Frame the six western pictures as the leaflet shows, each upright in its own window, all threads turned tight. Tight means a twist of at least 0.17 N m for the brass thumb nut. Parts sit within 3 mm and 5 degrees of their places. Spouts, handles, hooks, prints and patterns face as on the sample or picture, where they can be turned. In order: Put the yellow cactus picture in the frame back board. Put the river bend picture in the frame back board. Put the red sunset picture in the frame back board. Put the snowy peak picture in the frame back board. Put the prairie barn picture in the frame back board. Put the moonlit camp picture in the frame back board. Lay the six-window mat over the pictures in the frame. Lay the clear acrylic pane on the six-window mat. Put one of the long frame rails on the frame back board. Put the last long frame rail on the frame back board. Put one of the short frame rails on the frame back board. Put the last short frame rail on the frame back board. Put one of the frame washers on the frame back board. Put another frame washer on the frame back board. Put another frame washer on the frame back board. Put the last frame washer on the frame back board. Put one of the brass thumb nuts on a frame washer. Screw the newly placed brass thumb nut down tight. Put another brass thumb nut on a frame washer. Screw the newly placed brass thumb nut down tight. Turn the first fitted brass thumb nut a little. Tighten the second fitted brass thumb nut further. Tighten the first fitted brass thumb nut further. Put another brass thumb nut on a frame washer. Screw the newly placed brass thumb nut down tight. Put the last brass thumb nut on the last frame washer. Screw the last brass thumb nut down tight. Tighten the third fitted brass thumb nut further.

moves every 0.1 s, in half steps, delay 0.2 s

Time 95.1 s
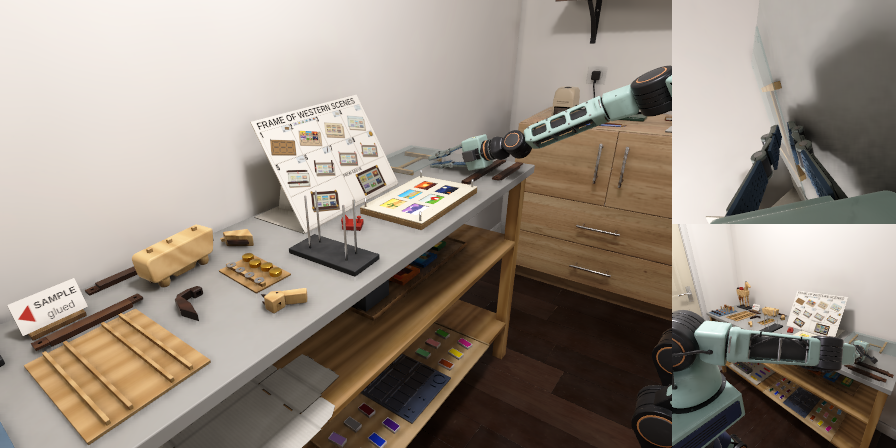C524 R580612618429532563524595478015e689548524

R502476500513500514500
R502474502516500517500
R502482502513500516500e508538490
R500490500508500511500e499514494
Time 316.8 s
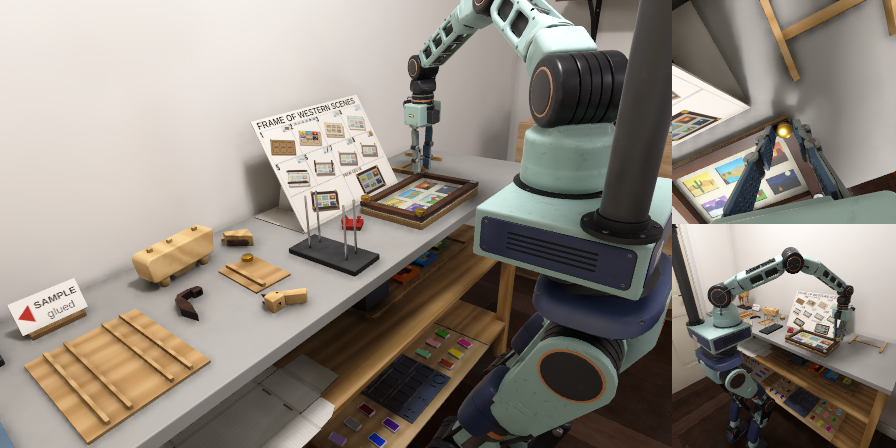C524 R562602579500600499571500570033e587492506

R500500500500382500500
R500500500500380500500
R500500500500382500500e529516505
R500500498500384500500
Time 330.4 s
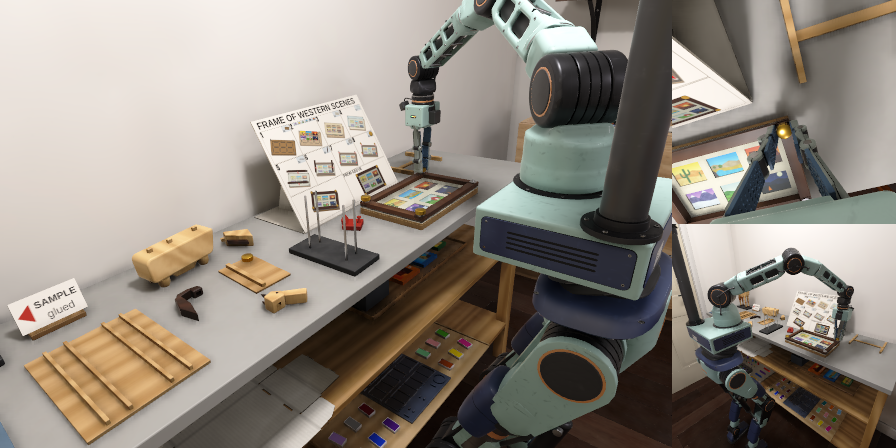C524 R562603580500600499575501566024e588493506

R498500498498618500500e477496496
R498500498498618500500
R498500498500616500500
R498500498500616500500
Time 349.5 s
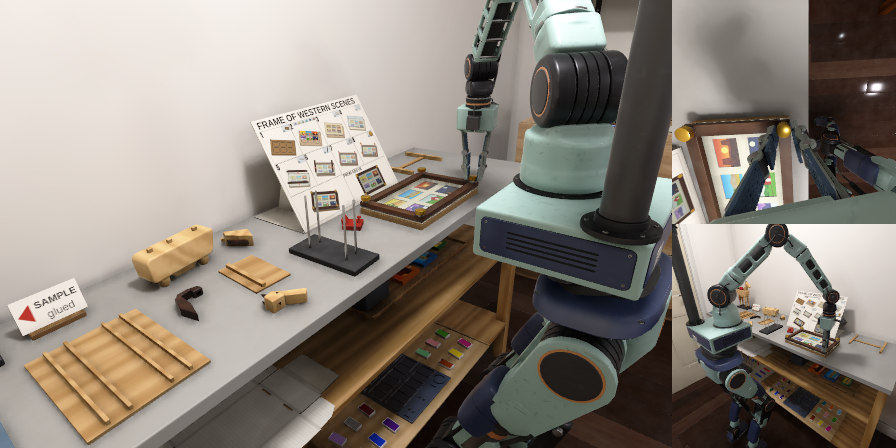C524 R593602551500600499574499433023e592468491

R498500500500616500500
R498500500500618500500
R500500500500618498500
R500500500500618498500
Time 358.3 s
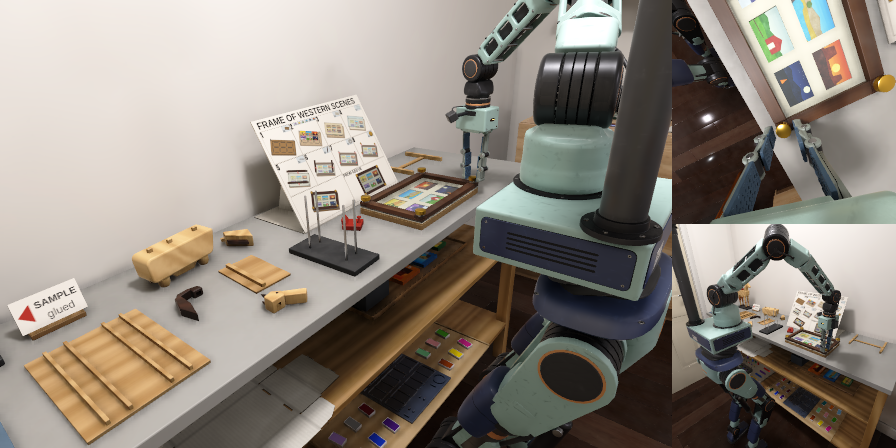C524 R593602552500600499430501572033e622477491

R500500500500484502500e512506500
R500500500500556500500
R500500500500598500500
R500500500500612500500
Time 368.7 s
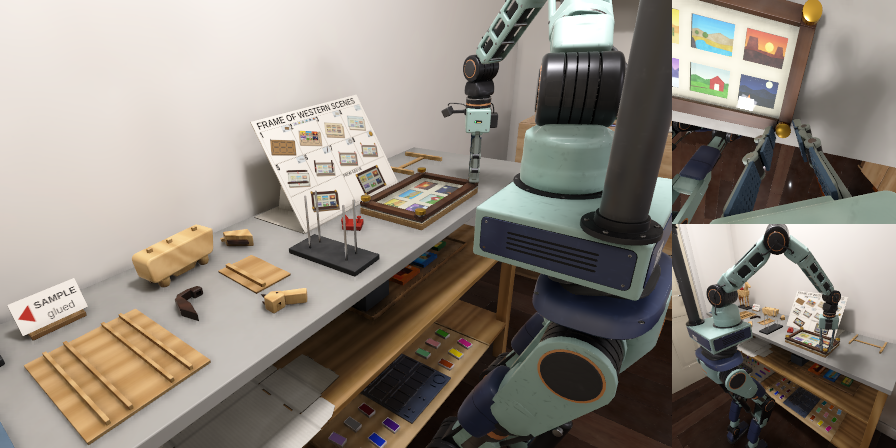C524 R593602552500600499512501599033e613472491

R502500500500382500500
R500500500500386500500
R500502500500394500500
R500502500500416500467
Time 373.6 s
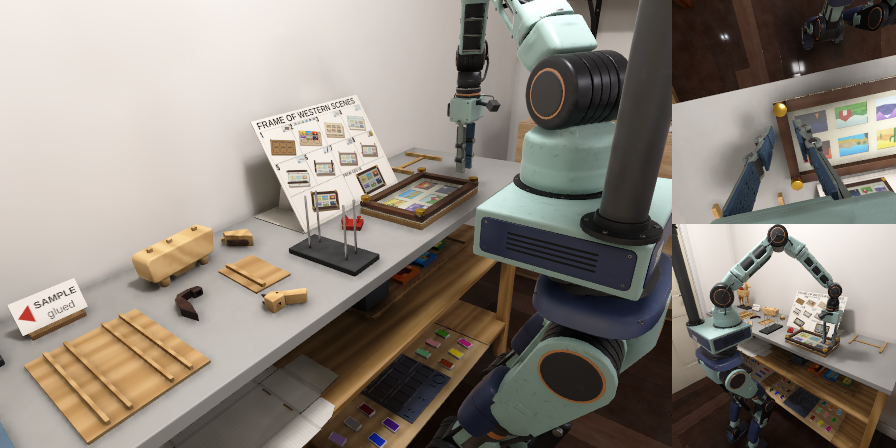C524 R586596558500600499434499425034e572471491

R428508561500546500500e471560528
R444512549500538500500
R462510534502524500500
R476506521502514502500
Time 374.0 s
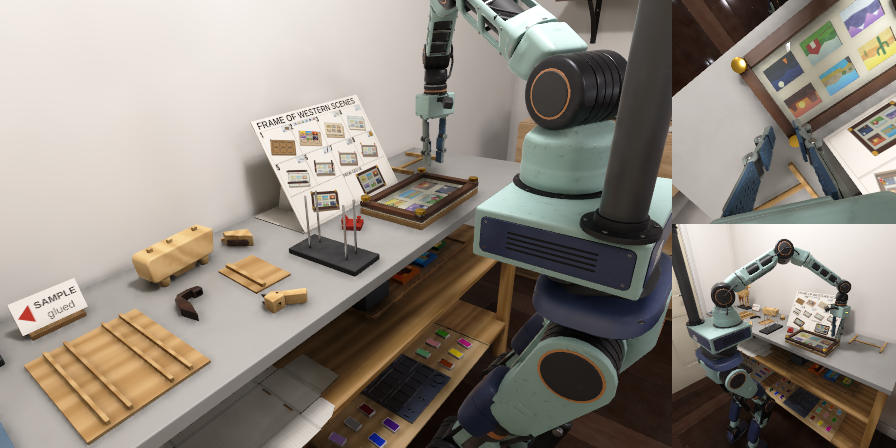C524 R568596574500600497410499456034e562485498

R490502510502508502500
hold
R500500500
hold
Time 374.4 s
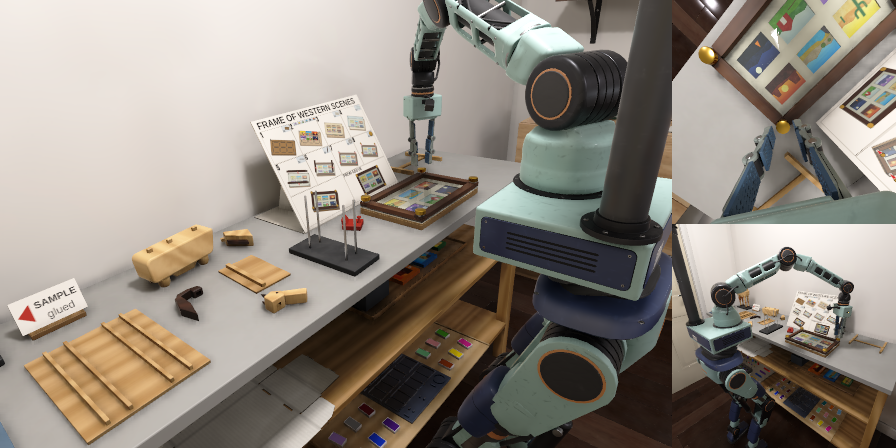C524 R562597579500600498405499468034e560491500

R500502500500492500500
R502504500500460500500
R502506502500424500500
R502506502500400500500
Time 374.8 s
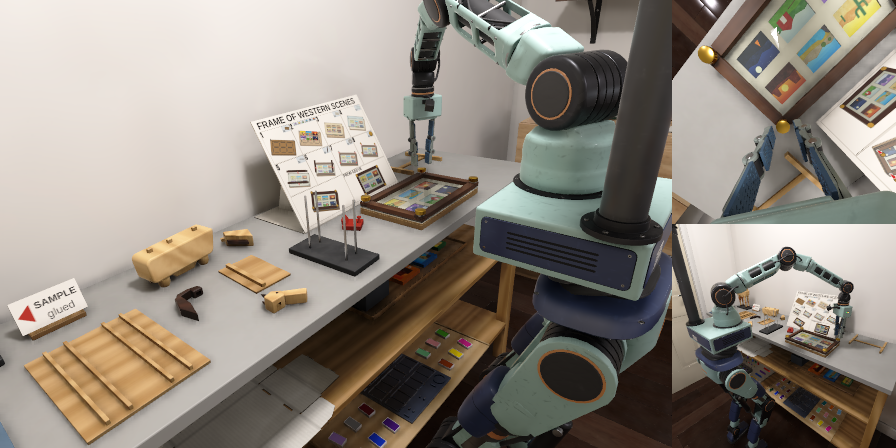C524 R562597579500600498406499467034e560491500

R500508500500388502500
R500508500500382502500
R500508500502380502500
R500508500502380502500
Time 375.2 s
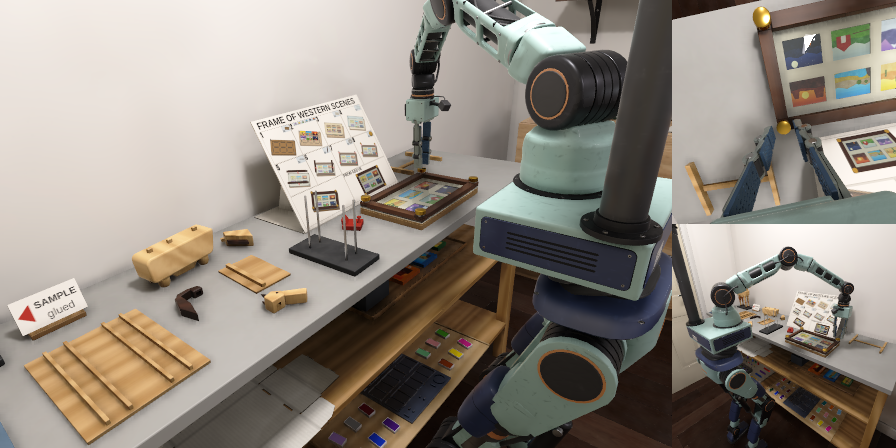C524 R562599579500600498449498414034e564490501

R502510500500382500500
R500510500500382500500
R498510500500382500500
R500508500500382500500
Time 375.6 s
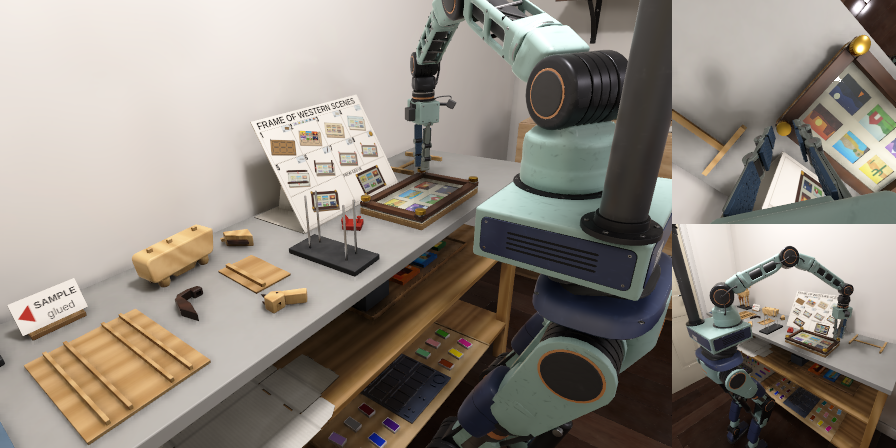C524 R562601579500600499536499407034e570490503

R500508500500384500500
R500506500500392502500e534504508
R500502500500416502466
R502500500500484500500
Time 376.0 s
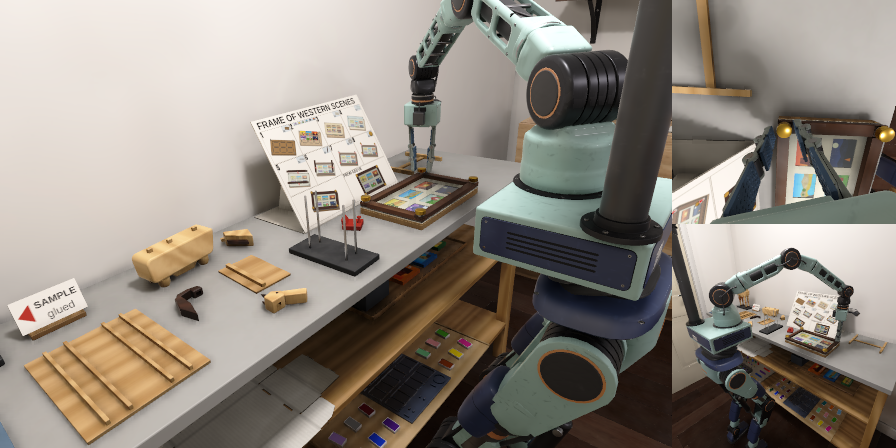C524 R562603580500600499598500479034e577491505

R500500500500556500500
R498500500500598500500
R500498500500616500500
R500498500500620500500
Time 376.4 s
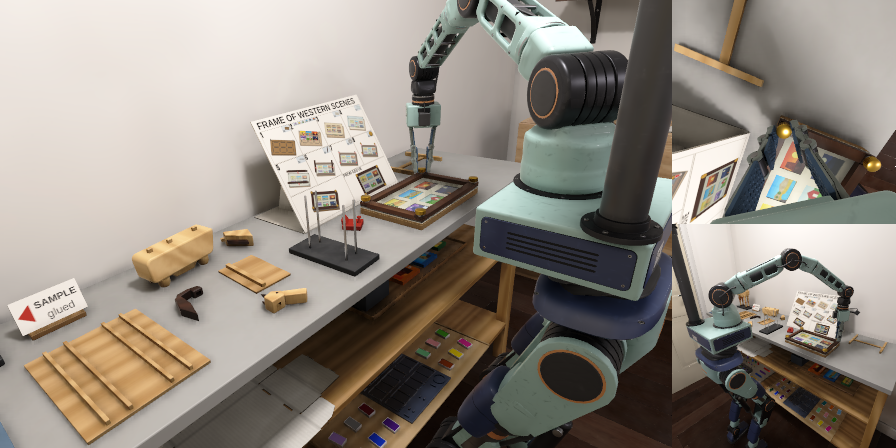C524 R562603579500600499599500485024e578491505

R500498500498618498500
R500498500498618498500
R500500500500618498500
R500500500500620500500
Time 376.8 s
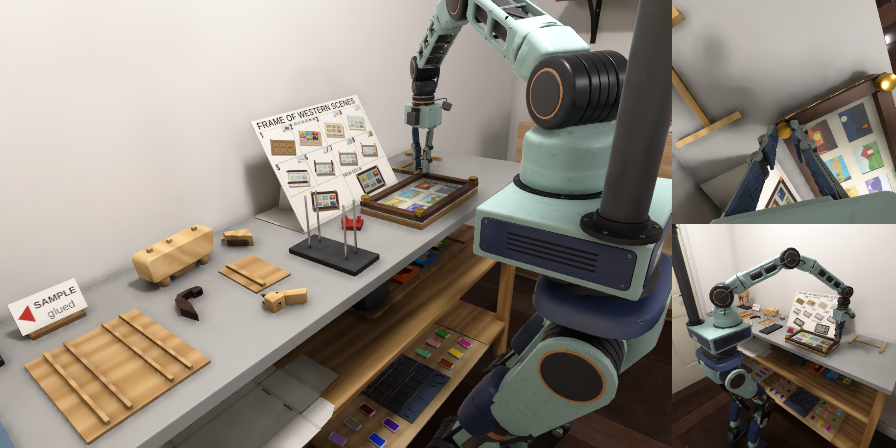C524 R562603579500600498541498409024e569492503

R500500500500618500500
R500500500500610498500
R500500500500592498500
R500500500500556500500
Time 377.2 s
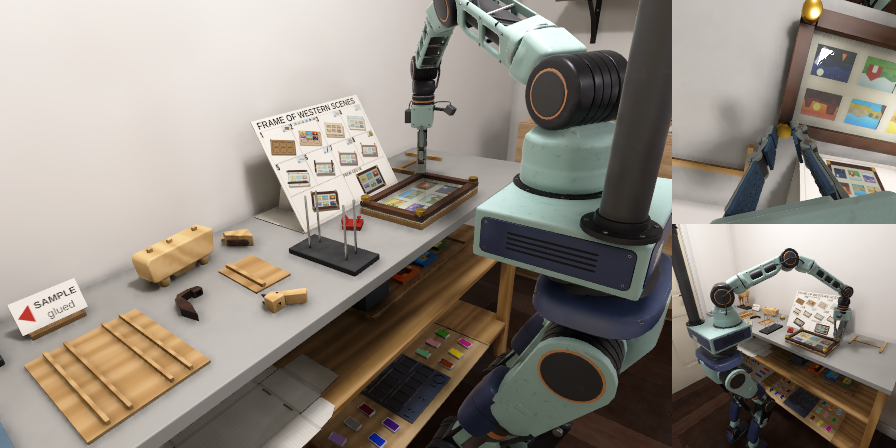C524 R562603580500600499456499410025e563493502

R500500500500520500500
hold
hold
R500500500500514500500
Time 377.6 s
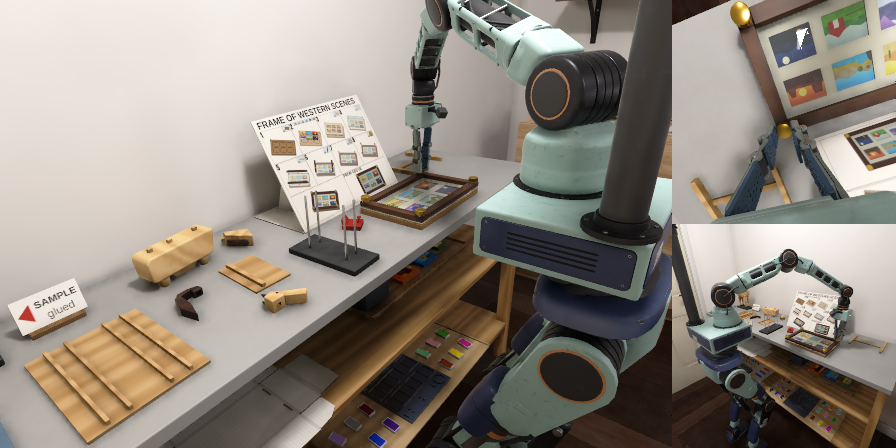C524 R562603580500600499428499430024e562493502

R500500498500528500500
R500500498500538500500
R500500500500498500500
hold
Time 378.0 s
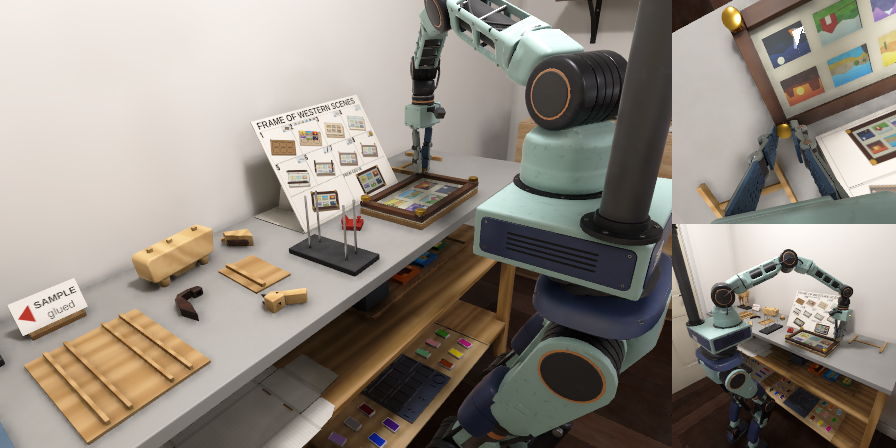C524 R562603580500600499420499440024e561494501

hold
hold
hold
R500500500500520500500
R500500500500544500500
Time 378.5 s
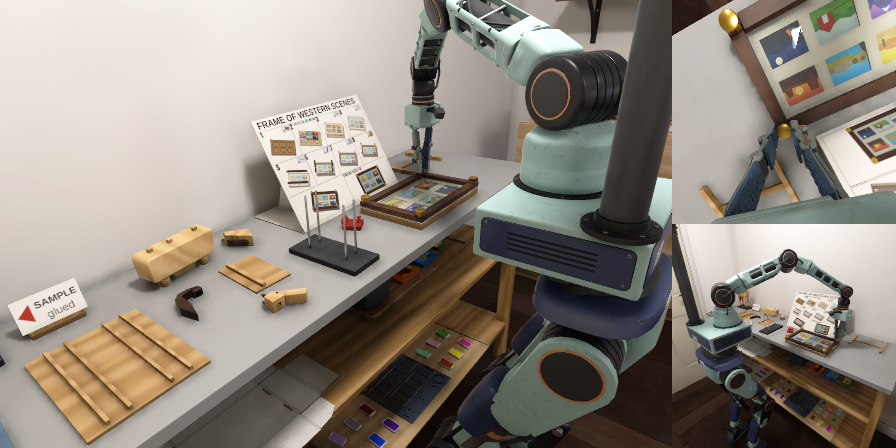C524 R562603580500600499422499438023e561494502

R500500500500562500500
R500500500500570500500
R500500500500566500500
R500500500500552500510
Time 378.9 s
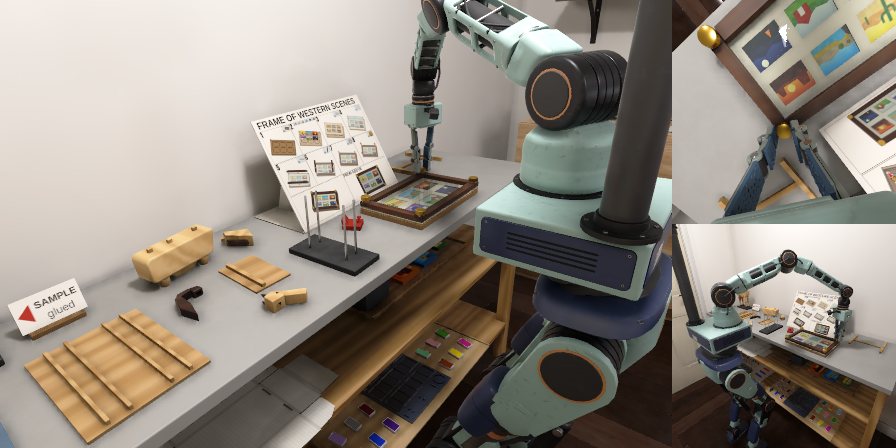C524 R562603580500600499408499461024e559494501

R500500500500530500509
hold
hold
R500498500
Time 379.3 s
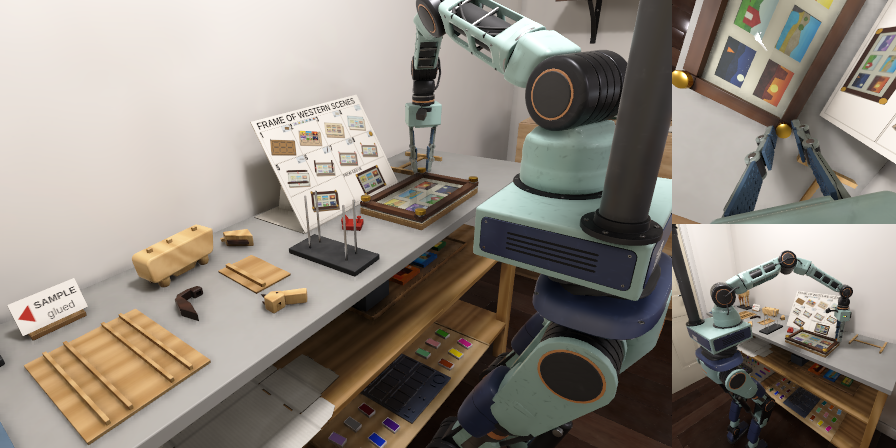C524 R562603580499600499400499498033e557495501

R500488500
R500474498500498500536
R505456493500492500500
R514444487500482498500
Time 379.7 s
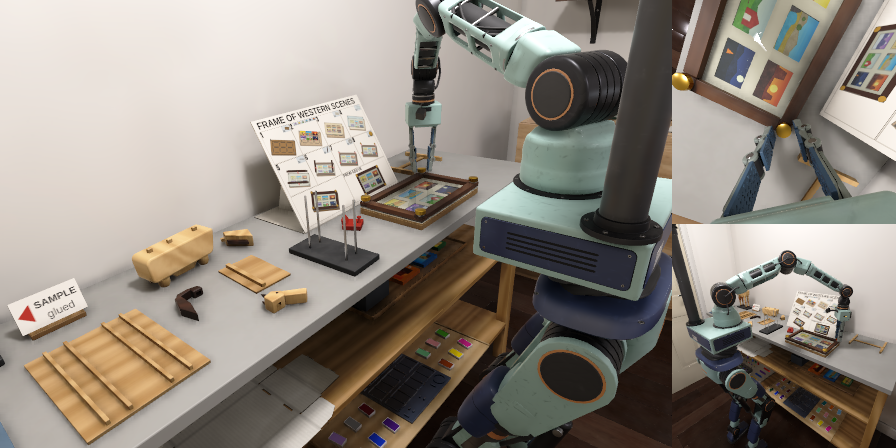C524 R562602580499600499400499499034e557495500

R528436478500466500500
R539434468500452500500
R544438463500446500500
R544444463498444500500
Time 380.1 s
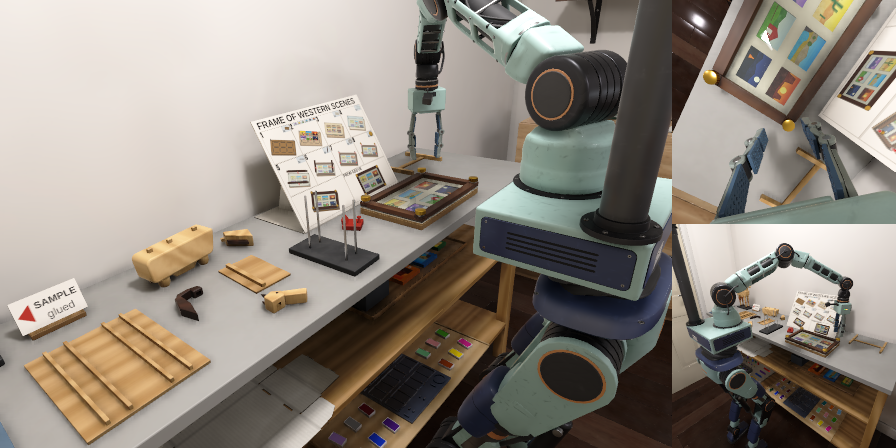C524 R565590577500600499401500484067e559485497

R537458469498454498500
R528470476498464498500
R517480484498476500500
R513488491500486500500
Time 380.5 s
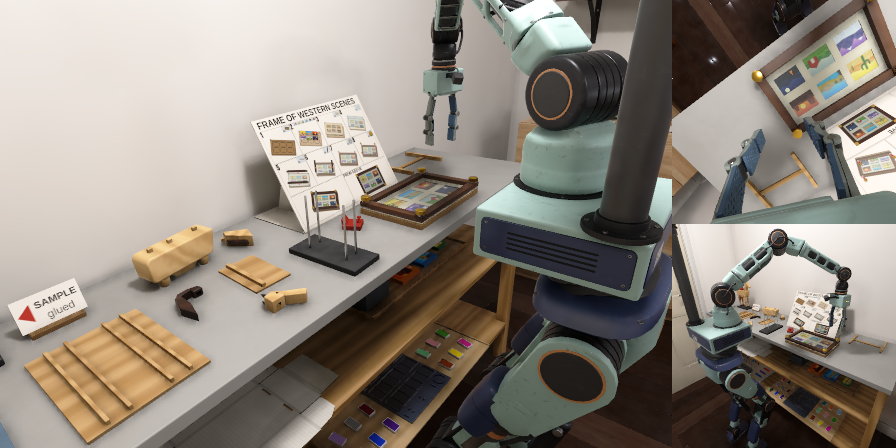C524 R574578569500600499415499448070e565472490

R507496495
hold
hold
hold
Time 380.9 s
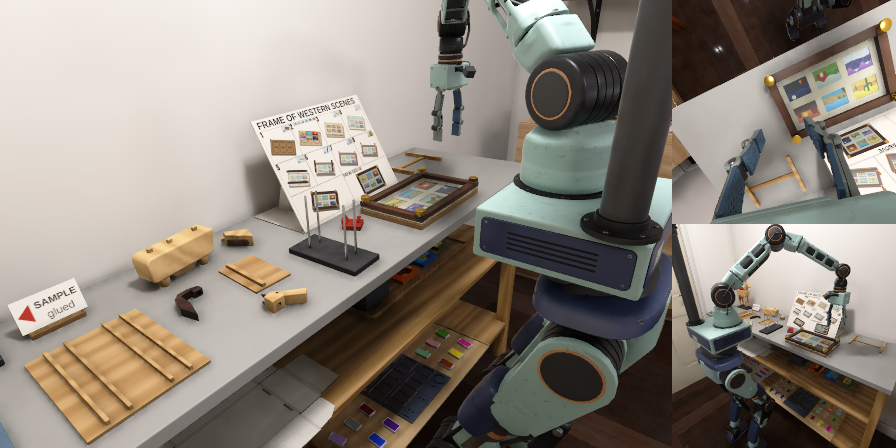C524 R577575566500600499422499437070e567469487

hold
hold
hold
hold
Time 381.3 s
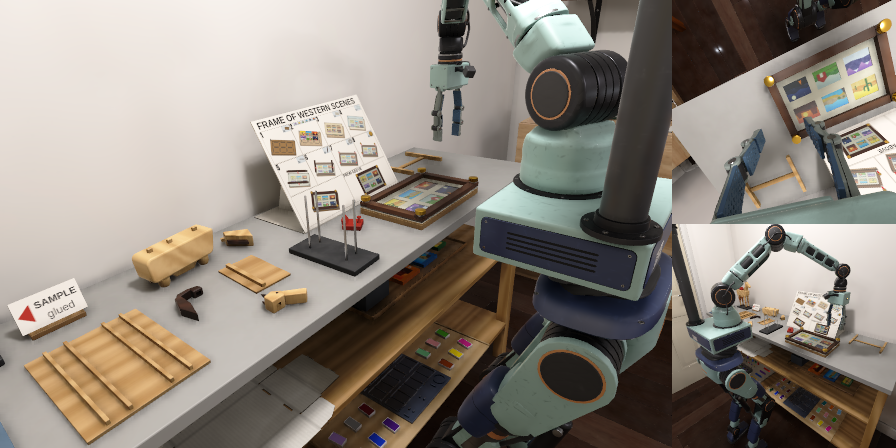C524 R577575566500600499422499437070e567469488

hold
hold
hold
hold
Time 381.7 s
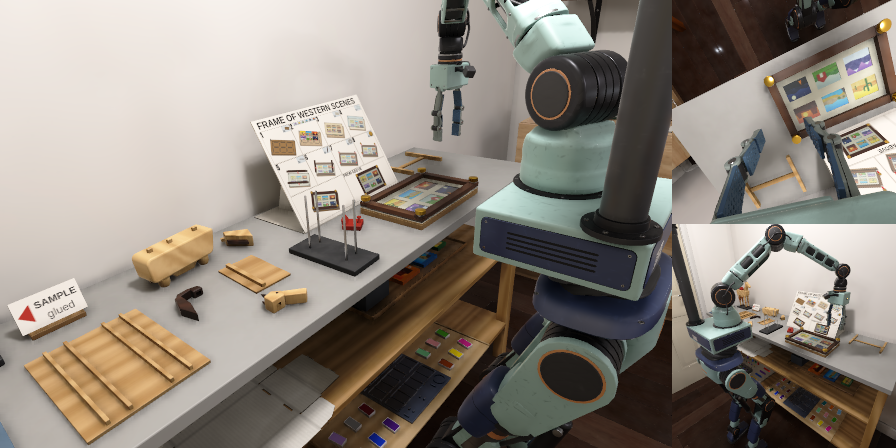C524 R577575566500600499422499437070e567469488

done
